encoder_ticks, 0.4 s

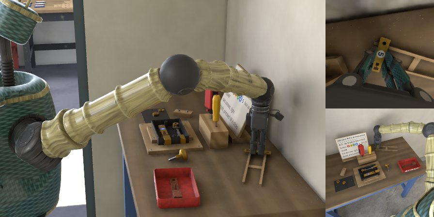R joints 134 39 28 85 -51 -68 66, 826 -405 29, 0 0 -100, -72 -69 0, 24. Torso joints 464. Base. Camera -382 -1690 852, 49 79 -36, 85 -53 0
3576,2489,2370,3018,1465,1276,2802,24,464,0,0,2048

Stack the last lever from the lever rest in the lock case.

3638,2494,2373,3056,1471,1241,2829,18,465,0,0,2048
